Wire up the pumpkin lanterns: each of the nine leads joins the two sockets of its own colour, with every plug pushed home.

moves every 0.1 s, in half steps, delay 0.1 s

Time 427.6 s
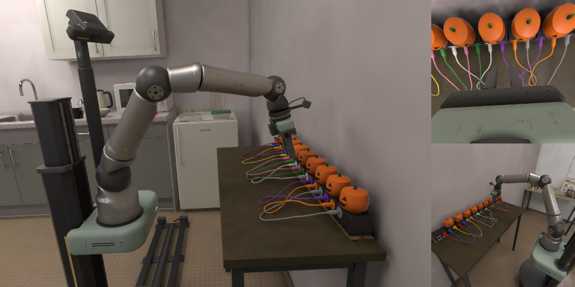C516 R559573459527596501501500400025e456509434

hold
hold
hold
hold
hold
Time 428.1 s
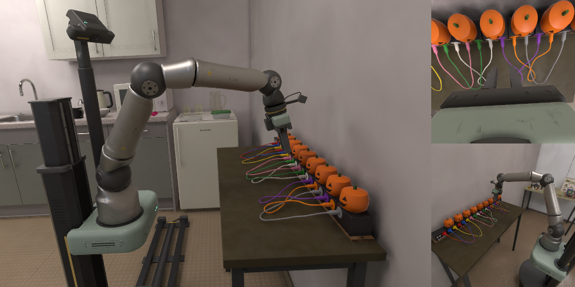C516 R556570459526597501501500400025e454507435

hold
hold
hold
hold
hold
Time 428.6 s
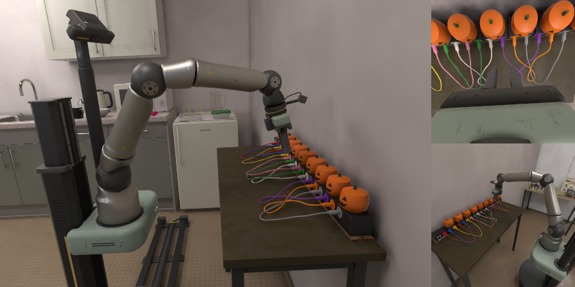C516 R556570459526597501501500400025e454507435

done
